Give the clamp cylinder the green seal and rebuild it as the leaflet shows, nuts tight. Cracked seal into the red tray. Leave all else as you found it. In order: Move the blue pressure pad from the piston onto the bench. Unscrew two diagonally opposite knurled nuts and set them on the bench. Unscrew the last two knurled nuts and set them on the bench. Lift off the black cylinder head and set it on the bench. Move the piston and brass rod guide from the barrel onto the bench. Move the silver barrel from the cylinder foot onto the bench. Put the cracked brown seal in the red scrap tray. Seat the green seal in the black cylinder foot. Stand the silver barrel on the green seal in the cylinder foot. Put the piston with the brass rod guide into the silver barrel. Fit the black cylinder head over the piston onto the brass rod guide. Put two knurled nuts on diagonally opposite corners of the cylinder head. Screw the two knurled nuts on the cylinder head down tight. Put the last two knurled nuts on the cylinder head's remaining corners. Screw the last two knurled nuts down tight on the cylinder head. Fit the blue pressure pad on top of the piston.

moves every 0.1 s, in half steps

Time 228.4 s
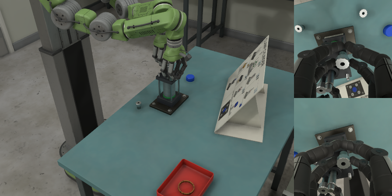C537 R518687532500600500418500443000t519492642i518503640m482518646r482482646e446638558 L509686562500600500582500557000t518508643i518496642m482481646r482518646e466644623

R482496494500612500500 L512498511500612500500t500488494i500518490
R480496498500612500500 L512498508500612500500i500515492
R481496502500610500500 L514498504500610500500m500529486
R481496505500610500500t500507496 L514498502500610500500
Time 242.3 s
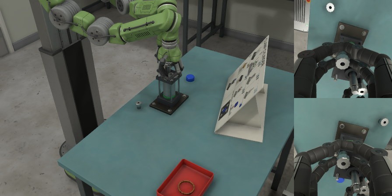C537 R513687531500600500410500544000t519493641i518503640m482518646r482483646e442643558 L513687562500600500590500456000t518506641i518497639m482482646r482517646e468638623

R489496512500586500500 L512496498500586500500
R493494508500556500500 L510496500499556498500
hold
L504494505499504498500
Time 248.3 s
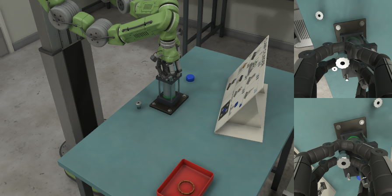C537 R512687532500600500431500573000t519493642i518502639m482518646r482483645e441645558 L514687561500600500569500427000t518506642i518497640m482483646r482517645e469637622

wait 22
R500494503t500517489i500476484m500457472r500541473 L505494506t500482488i500525482m500542472r500458473
Rt500502498i500495498m500477489r500522489 Lt500497498i500506497m500523489r500478490
Rt500485504i500518506m500501499r500497499 L505494506t500515504i500483505m500498499r500503500
R498492504t500480505i500525507m500509501r500489501 L505492506t500520504i500475506m500490500r500511501
R498480504m500510500r500488501e502500499 L504478505m500489501r500512501e503478497
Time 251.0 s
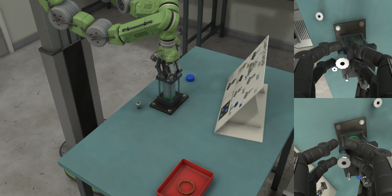C537 R512686532500600500432500573019t519480645i518515644m482522646r482480645e442644558 L515687561500600500568500427018t518519645i518485644m482478646r482521646e469637623

R495470504t500496501i500509502m500504500r500494501 L501466507t500504502i500492503m500496501r500505501
R484460503500498500500t500499500i500503500m500501500r500498500 L496460521500498500500t500502501i500497501m500498500r500502500
R464460500500494500500i500501500 L494464541500492500500t500501500m500501500r500499500
R434480501500488500500 L490494564500484500500
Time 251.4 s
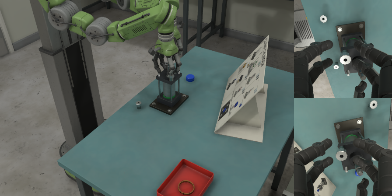C537 R509679533501600500431501572035t519474646i518526646m482527646r482473646e440643558 L515679565500600499570499428036t518526647i518475647m482473647r482527647e468633626

R411508505501480502500 L490534583503476500500i500499500
R406538504500476503500r500501500 L490570577501472502500
R416558504500476503500 L494590559500472500500
R433580503500476503500 L497602544502472499500
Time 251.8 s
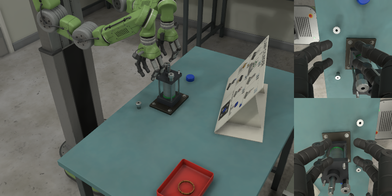C537 R491685533501600499420501560036t519474646i518526646m482527646r482473646e424650562 L513692580500600499582499443037t518527646i518474647m482473647r482526647e462643637

R448592499501478502500 L496606534503474500500
R456598499501478502500 L498602530501478502500
R459596500501480502500 L497588528499480498500
R461588503500482500500 L495566522499484498500
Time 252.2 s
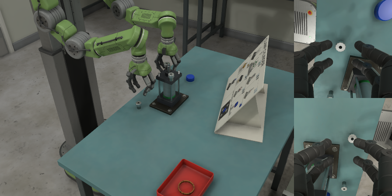C537 R481705533500600500412500547036t519474646i518526646m482527646r482474646e414663565 L513713587500600500591500458037t518527646i518474647m482473647r482526647e459653642

R465576505499484498500 L494542515499490498500
R473558504499486498500 L496520508
R483538501500492500500
R492518499500496500500 L498498501500500500500
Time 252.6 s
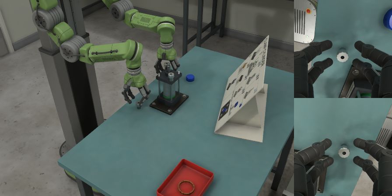C537 R476718534500600500407500538036t519474646i518526646m482527646r482474646e407668567 L513719589500600500593500462037t518527646i518474647m482473647r482526647e458656643

L500498500
hold
hold
L497498503
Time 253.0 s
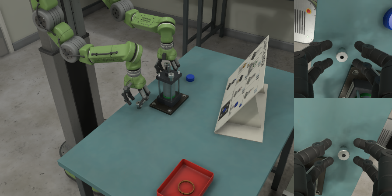C537 R476719533500600500407500537036t519474646i518526646m482527646r482474646e407668567 L513719589500600500593500462037t518527646i518474647m482473647r482526647e458656643

hold
R497504503 L498506501
R498516504498500501500 L497518500
R498526504t500505500i500495500m500495500r500505500 L496526498t500495500i500506500m500506500r500494500
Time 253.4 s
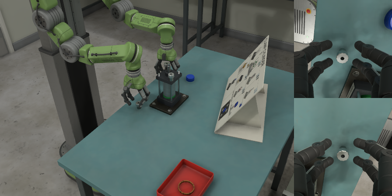C537 R475721534500600500407500537036t519474646i518526646m482527646r482474646e407668568 L513721589500600500593500462037t518527646i518474647m482473647r482526647e458656643

R500530503t500511500i500489500m500489500r500510500 L497528500t500489500i500512500m500512500r500489500
R498522501t500512500i500489500m500488500r500511500 L498522501t500488500i500512500m500512500r500488500
R498508501t500502499i500497499m500497499r500503499 Lt500498500i500505499m500505499r500496499
Rt500503498i500493497m500492497r500508497 Lt500497498i500507496m500510496r500491496
